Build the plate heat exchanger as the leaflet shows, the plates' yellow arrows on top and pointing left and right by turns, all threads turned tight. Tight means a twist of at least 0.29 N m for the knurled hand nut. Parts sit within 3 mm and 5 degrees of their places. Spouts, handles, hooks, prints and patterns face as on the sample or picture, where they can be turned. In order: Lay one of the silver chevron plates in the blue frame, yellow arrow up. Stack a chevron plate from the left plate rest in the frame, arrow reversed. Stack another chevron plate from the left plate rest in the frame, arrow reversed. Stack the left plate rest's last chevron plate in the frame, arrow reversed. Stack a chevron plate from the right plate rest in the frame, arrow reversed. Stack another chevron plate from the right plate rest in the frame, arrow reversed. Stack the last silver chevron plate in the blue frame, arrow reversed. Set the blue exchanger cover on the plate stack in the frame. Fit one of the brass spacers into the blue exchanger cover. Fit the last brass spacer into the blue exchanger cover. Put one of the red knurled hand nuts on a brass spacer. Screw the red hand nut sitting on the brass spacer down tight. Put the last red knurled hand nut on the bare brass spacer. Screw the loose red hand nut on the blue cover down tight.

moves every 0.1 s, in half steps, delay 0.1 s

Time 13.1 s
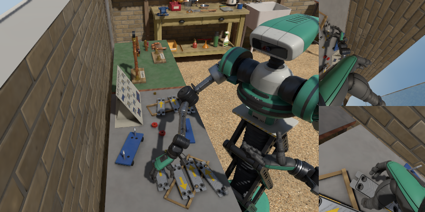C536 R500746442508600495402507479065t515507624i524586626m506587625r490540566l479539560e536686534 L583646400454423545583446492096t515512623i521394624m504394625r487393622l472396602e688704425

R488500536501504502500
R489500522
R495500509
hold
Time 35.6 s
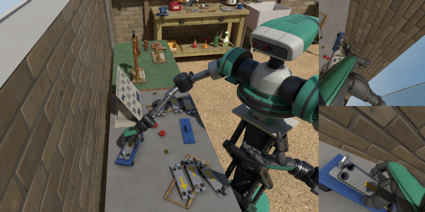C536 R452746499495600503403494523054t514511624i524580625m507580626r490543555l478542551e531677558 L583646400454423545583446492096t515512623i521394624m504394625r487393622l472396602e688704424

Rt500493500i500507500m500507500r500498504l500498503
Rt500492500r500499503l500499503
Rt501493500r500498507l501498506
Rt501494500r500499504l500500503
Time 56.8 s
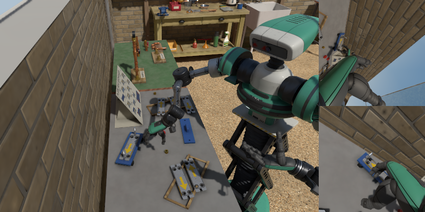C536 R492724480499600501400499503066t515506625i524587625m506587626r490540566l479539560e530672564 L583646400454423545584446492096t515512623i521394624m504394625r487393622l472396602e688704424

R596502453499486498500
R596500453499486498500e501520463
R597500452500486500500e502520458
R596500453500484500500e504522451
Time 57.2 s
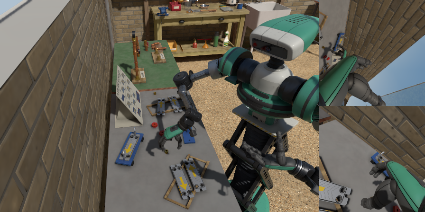C536 R513724470499600501400499492066t515506625i524587625m506587626r490540566l479539560e530677557 L583646400454423545583446492096t515512623i521394624m504394625r487393622l472396602e688704424

R593504456499486498500e508526450
R585508459499488498500e511526453
R568516466499490498500
R548528477500492500500
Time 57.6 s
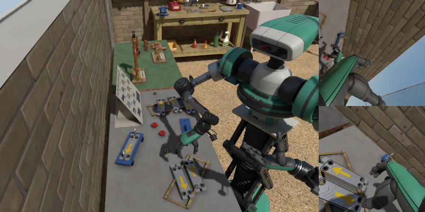C536 R532724461499600500402499482066t515506625i524587625m506587626r490540566l479539560e532682547 L583646400454423545583446492096t515512623i521394624m504394625r487393622l472396602e688704424

R527542489
R512552496500498500500
R502558499
R500558500
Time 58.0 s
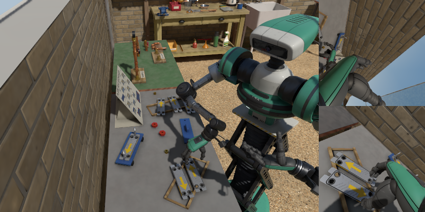C536 R539732457499600500402499478066t515506625i524587625m506587626r490540566l479539560e535686544 L583646400454423545583446492096t515512623i521394624m504394625r487393622l472396602e688704425

R501552502
R501544502e504506502
R500530500
R500518500
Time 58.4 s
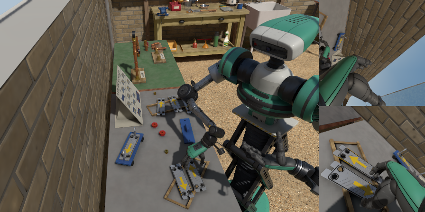C536 R539743457499600500402499478066t515506625i524587625m506587626r490540566l479539560e537689544 L583646400454423545583446492096t515512623i521394624m504394625r487393622l472396602e688704425

R500510500
hold
hold
hold
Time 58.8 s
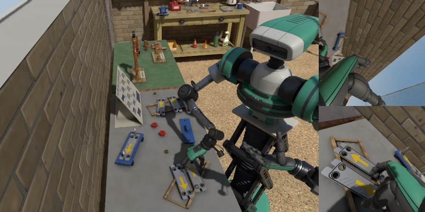C536 R539746457499600500402499478066t515506625i524587625m506587626r490540566l479539560e537689544 L583646400454423545583446492096t515512623i521394624m504394625r487393622l472396602e688704424

hold
Rt500501500i500499500m500499500
Rt500502500i500498500m500498499
Rt500507500i500496500m500496499r500500498l500500498
Rt500499500i500499500m500500499r500499500l500499500
Rt500499499i500502500m500502500r500500501
R500502500r500500501l500500501
R500504503
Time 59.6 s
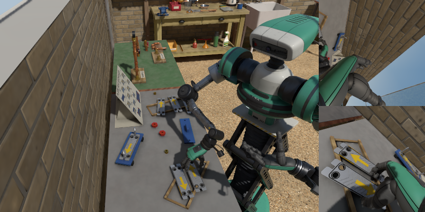C536 R539746457499600500402499478061t515508625i524584625m506585625r490540565l479539559e537689544 L583646400454423545583446492096t515512623i521394624m504394625r487393622l472396602e688704424

R500510503
R501514502
R500516500
R500518500
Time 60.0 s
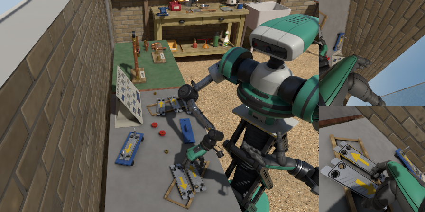C536 R539748458499600500402499478065t515507624i524587625m506587625r490540566l479539560e538690544 L583646400454423545583446492096t515512623i521394624m504394625r487393622l472396602e688704424

R500518500
R501516502
R501510502
R500506500
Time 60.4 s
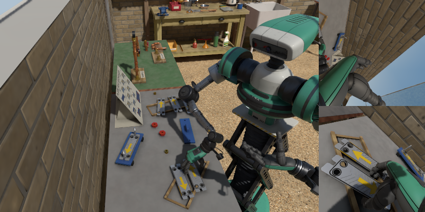C536 R539751458499600500402499478065t515507624i524587625m506587625r490540566l479539560e538691544 L583646400454423545583446492096t515512623i521394624m504394625r487393622l472396602e688704424

hold
hold
hold
Rt500507500i500495500m500495500
hold
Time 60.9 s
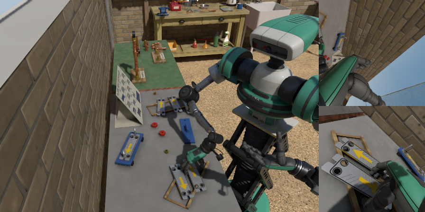C536 R539752458499600500402499478064t515507624i524587625m506587625r490540566l479539560e539691544 L583646400454423545583446492096t515512623i521394624m504394625r487393622l472396602e688704424

Ri500495500m500495500
Rt500504500i500495500m500495500
Rt500499500i500495500m500499500
Rt500503500i500499500
Rt500511500i500498500m500497500r500500498l500500498
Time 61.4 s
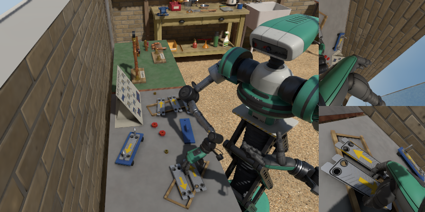C536 R539752458499600500402499478054t515512624i524580625m506581625r490540566l479539560e539691544 L583646400454423545583446492096t515512623i521394624m504394625r487393622l472396602e688704424

Rt501518499i499495500m500494499r500500497l501500497
Rt501516498i499493499m500493498r500500497
Rt501516498i499490499m500490498r500500497l501501497
Rr500500497
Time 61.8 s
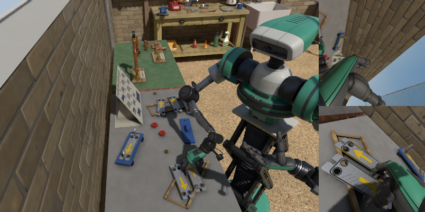C536 R539752458499600500402499478052t515515625i524581626m506582625r490540564l479539558e539691544 L583646400454423545583446492096t515512623i521394624m504394625r487393622l472396602e688704424

Rr500500497l500500498
Rr500500497l500500498
hold
R500496500r500501497l500501498
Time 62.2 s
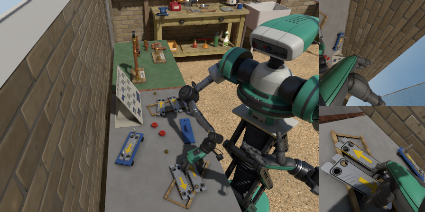C536 R539752458499600500402499478051t515515625i524580625m507581625r490540560l479540554e539691544 L583646400454423545583446492096t515512623i521394624m504394625r487393622l472396602e688704424

R500492500
R498486501
R500482500m499492499r500501499l500501498
R500480500
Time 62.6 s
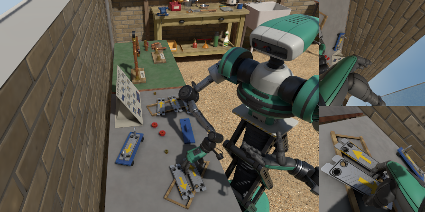C536 R539751458499600500402499479051t515514625i524580625m507580625r490541557l479541552e538691545 L583646400454423545583446492096t515512623i521394624m504394625r487393622l472396602e688704424

R501484502
R501488502r499501499
hold
hold
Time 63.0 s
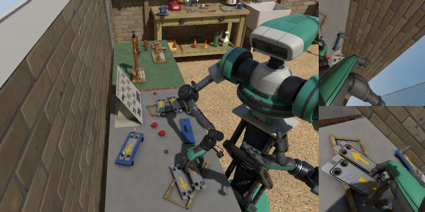C536 R539748458499600500402499479051t515514625i524580625m506580625r490542556l478542551e538690545 L583646400454423545583446492096t515512623i521394624m504394625r487393622l472396602e688704424

hold
R500490500
R500478500
R499462498
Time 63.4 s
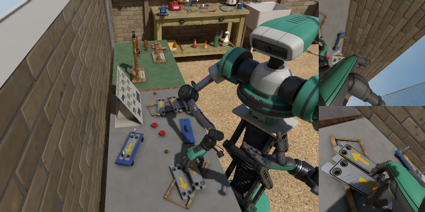C536 R539747458499600500402499478051t515514625i524580625m506580625r490542556l478542551e538690545 L583646400454423545583446492096t515512623i521394624m504394625r487393622l472396602e688704424

R499448498e486482499
R500434500e482476497
R496426501
R487430506
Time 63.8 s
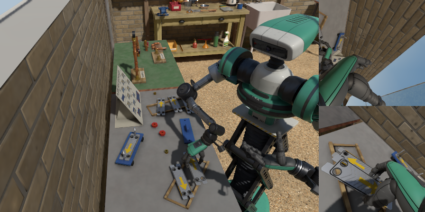C536 R539737458499600500402499478051t515514625i524580625m506580625r490542556l478542551e535687544 L583646400454423545584446492096t515512623i521394624m504394625r487393622l472396602e688704425

R473442514500504497500
R452460526499508498500
R433476539500510500500
R415488548500512500500e487470554
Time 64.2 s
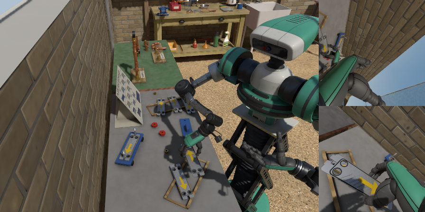C536 R533725460500600499402499481051t515514625i524580625m506580625r490542556l478542551e532682547 L583646400454423545584446492096t515512623i521394624m504394625r487393622l472396602e688704425

R406496553500514500500e490468557
R402500554500516500500e496470555
R402498554500516500500e499472550
R400498555500516500500e500472544
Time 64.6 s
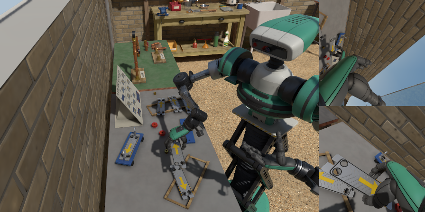C536 R515724471500600500400500490051t515514625i524580625m506580625r490542556l478542551e531676559 L583646400454423545583445492096t515512623i521394624m504394625r487393622l472396602e688704424

R403500555500516500500e500476538
R402500554498516501500e501478533
R402500554498516501500e500480526
R402498554500514500500
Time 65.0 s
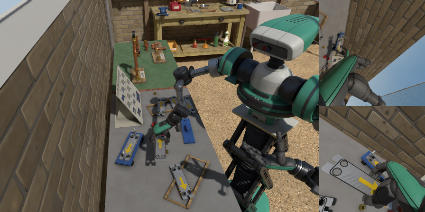C536 R497724481500600500400500501051t515514625i524580625m506580625r490542556l478542551e531671567 L583646400454423545583445492096t515512623i521394624m504394625r487393622l472396602e688704425

R402498554500514500500
R404498552498516501500
R405500554500516503500
R409502550501514502500
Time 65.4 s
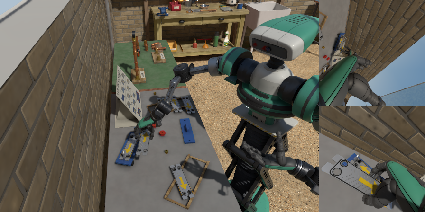C536 R474724493500600499401500513051t515514625i524580625m506580625r490542556l478542551e531668570 L583646400454423545583445492096t515512623i521394624m504394625r487393622l472396602e688704424

R420508544500512500500
R440514533498510501500
R459520523500506503500
R478520510501504502500
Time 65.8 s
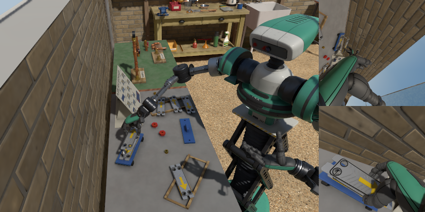C536 R457726502500600499402501522051t515514625i524580625m506580625r490542556l478542551e530668568 L583646400454423545583445492096t515512623i521394624m504394625r487393622l472396602e688704424

R493514503
R500506500
hold
hold
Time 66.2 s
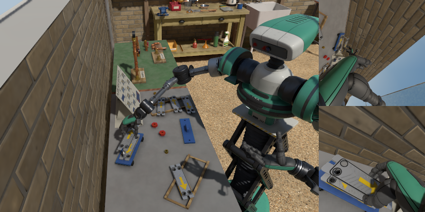C536 R454729504500600499403500524051t515514625i524580625m506580625r490542556l478542551e530669567 L583646400454423545583445492096t515512623i521394624m504394625r487393622l472396602e688704424

R500504500
R500506500498500501500
R500508500e498496501
R500508500t500517497m501492498r500501500
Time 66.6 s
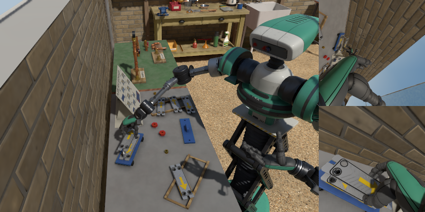C536 R454730504499600499403500523051t515514625i524580625m506580625r490542556l478542551e530670567 L583646400454423545583446492096t515512623i521394624m504394625r487393622l472396602e688704424

R500506500
R502506499
R500506500
R500508500
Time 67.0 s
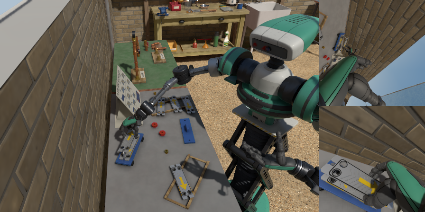C536 R454731504499600499403500523051t515514624i524580625m507580625r490543556l478542551e530669567 L583646400454423545583446492096t515512623i521394624m504394625r487393622l472396602e688704424

R500506500
R500506500
hold
R503500500
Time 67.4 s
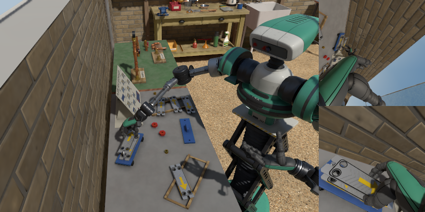C536 R454733504499600499403499523051t514514624i524580626m507581625r490543556l478542551e530670566 L583646400454423545583446492096t515512623i521394624m504394625r487393622l472396602e688704424

hold
hold
R500500500
hold
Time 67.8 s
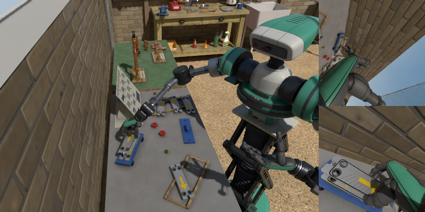C536 R454733504499600499403499524051t515514624i524580626m507580625r490543556l478542551e530670566 L583646400454423545583446492096t515512623i521394624m504394625r487393622l472396602e688704424

Rt502517497i499492499m499492499
hold
R501500502
hold
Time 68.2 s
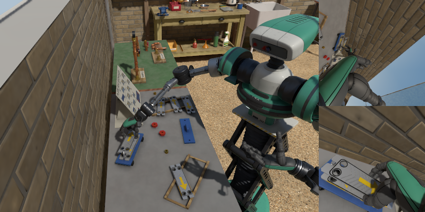C536 R454733504499600499403499524051t515515624i523580625m506581625r490543556l478542551e530670566 L583646400454423545583446492096t515512623i521394624m504394625r487393622l472396602e688704424

hold
hold
hold
R499498498
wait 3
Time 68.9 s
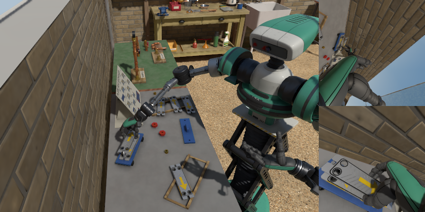C536 R454733504499600499403499523051t515515624i523581625m506581625r490543556l478542551e530670566 L583646400454423545583446492096t515512623i521394624m504394625r487393622l472396602e688704424

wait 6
R501510502
R501520502
R500534500
R500542500
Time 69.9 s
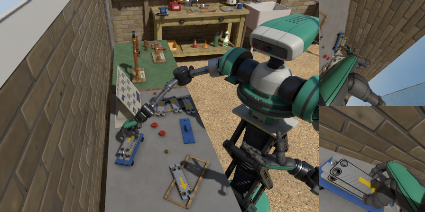C536 R454735504499600499403500523051t515515624i523581625m506581625r490543556l478542551e530671566 L583646400454423545583446492096t515512623i521394624m504394625r487393622l472396602e688704424

R502544499
R502538499500500503500
R500528500
R500516500
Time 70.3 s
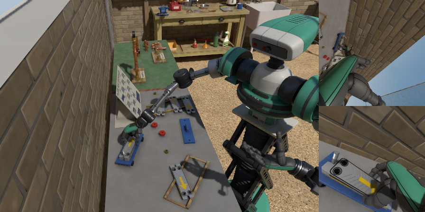C536 R454744504499600499403499524051t515515624i523581625m506581625r490543556l478542551e531674564 L583646400454423545583445492096t515512623i521394624m504394625r487393622l472396602e688704424

hold
hold
hold
Rt500508499i500496500m500496499
Rt499500500i500499500m500499500
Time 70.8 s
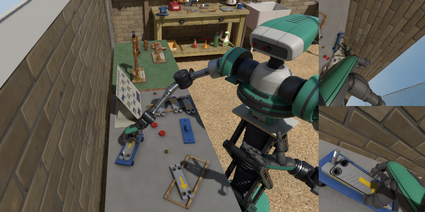C536 R454746504498600499403498524051t515515624i523581625m506581625r490543556l478542551e531675563 L583646400454423545583446492096t515512623i521394624m504394625r487393622l472396602e688704424

Rt500499500i500501500m500501500
Rt500499500i500502500m500502500
Rt500499500i500503500m500503500
Rt500498500i500503500m500503500
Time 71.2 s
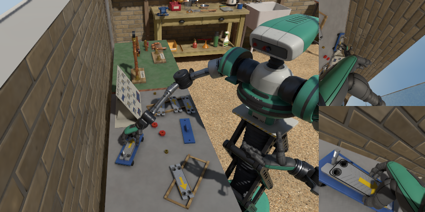C536 R454746504498600499403499524055t515512624i523582626m506582625r490543556l478542551e531675563 L583646400454423545583446492096t515512623i521394624m504394625r487393622l472396602e688704424

Rt500494500i500505500m500505500r500498503l500499503
Ri500503500m500503500r500497504
Ri500502500m500502500r500500505l501498506
Rr500500503l501499503
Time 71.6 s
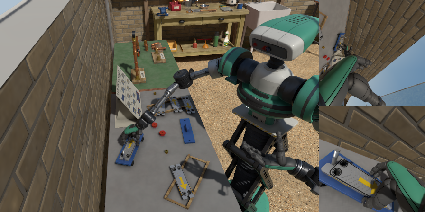C536 R454746504498600499403499524064t515508624i523587626m506587625r490541559l478541553e531675563 L583646400454423545583446492096t515512623i521394624m504394625r487393622l472396602e688704424

Rr500500502
Rr500500502l500500502
Rr500500502l500500503
Rr500500502l500500502
Rr500500502l500500502
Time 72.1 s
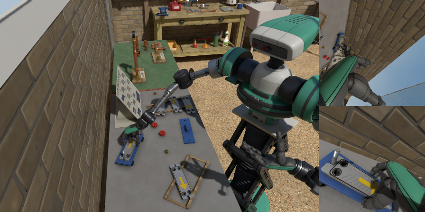C536 R454746504498600499403499524066t515506624i523587626m506587625r490541563l478539557e531675563 L583646400454423545583446492096t515512623i521394624m504394625r487393622l472396602e688704424

hold
R500496500
R500488500r500499501
R500472500l501500500
R501456502
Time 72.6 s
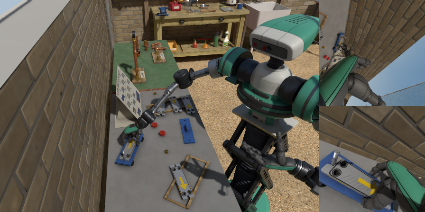C536 R454745504498600499403498524066t515506624i523587626m506587625r490541565l478539560e531675564 L583646400454423545583446492096t515512623i521394624m504394625r487393622l472396602e688704424

R500442500
R500432500
R508432494502498499500e493472513
R519440482502496499500
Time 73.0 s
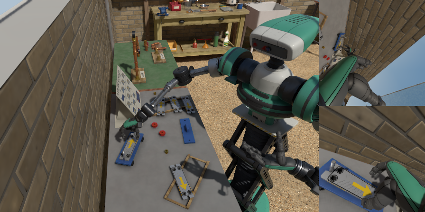C536 R454732504498600499403498523066t515506624i523587626m506587625r490540566l479539559e530671566 L583646400454423545583446492096t515512623i521394624m504394625r487393622l472396602e688704424

R535456467500492500500
R552474450500490500500
R566488436502486499500
R574496427500484497500
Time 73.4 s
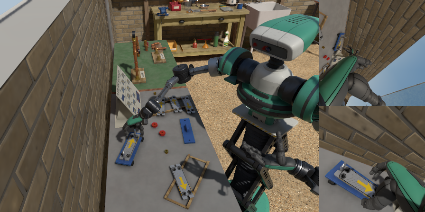C536 R463724496498600499402498518066t515506624i523587626m506587625r490540566l479539559e530668568 L583646400454423545584446492096t515512623i521394624m504394625r487393622l472396602e688704424

R576500425500484497500
R578500424500484500500e496512470
R579500423500484500500e495510465
R579498423500484500500
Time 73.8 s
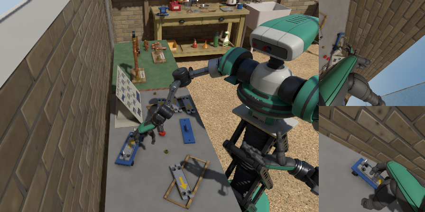C536 R477724482499600499400499507066t515506624i523587626m506587625r490540566l479539559e529671563 L583646400454423545584446492096t515512623i521394624m504394625r487393622l472396602e688704424

R579500423502484499500
R578500424502484499500
R578498424500484500500
R578498424500484500500e503514443
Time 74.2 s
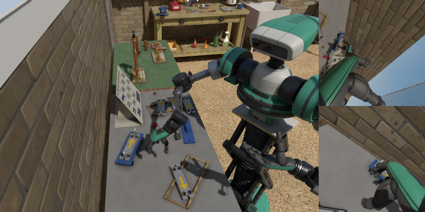C536 R495724464499600500400499495066t515506624i523587626m506587625r490540566l479539559e529675553 L583646400454423545583446492096t515512623i521394624m504394625r487393622l472396602e688704425

R578500424500484500500e503512441
R578500424500484500500e507512435
R577502427499486498500e511514434
R574502430499486498500
